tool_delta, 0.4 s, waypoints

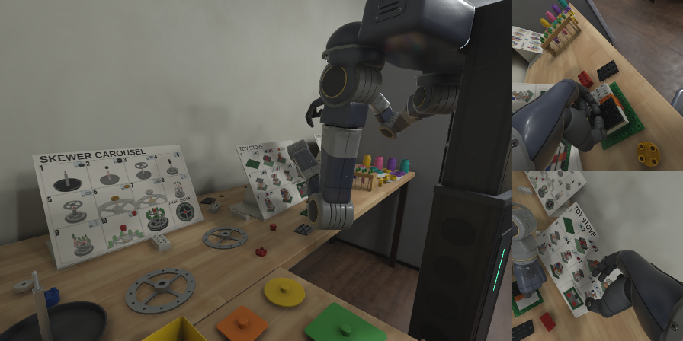R 265 19 1038, 0 100 0, -98 0 18, 38, tips 15 20 125, 24 73 126, 6 73 126, -10 40 66, -22 39 59. L 243 317 913, 0 100 0, -70 0 -71, 0, tips 17 -34 107, 19 -54 108, 6 -44 74, -10 -40 66, -21 -39 60. Base. Camera 373, 1 21 98, 100 -2 0

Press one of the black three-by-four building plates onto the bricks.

R500500500500500500501t500500500i500500500r500501499l501500499 L500500513t500496500i501503499m500500500r500500500l500500500 B500500500
